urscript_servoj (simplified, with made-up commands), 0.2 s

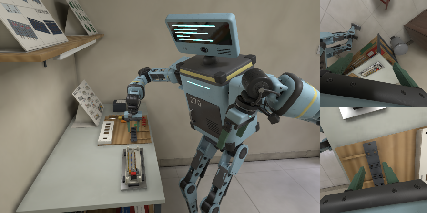R joints 82 75 -87 124 -110 74 -15, 352 -357 70, 1 0 -100, 91 -40 1, 48. L joints 10 93 34 119 116 -99 -44, 340 401 363, 5 -25 -97, 98 18 0, 110. Torso joints 463. Base. Camera 881 819 715, -49 -79 -35, -85 52 2
right: servoj([1.4228, 1.3157, -1.5183, 2.1626, -1.9197, 1.2944, -0.2613])
right: rq_move(144)
left: servoj([0.1701, 1.6312, 0.5921, 2.0715, 2.0267, -1.7316, -0.7683])
left: rq_move(0)
set_torso([0.463])
set_base([0.000, 0.000, 0.0000])

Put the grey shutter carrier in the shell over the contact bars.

right: servoj([1.4186, 1.3341, -1.5180, 2.1663, -1.9171, 1.2889, -0.2737])
left: servoj([0.1695, 1.6323, 0.5917, 2.0715, 2.0265, -1.7311, -0.7683])
set_base([0.000, 0.000, 0.0001])
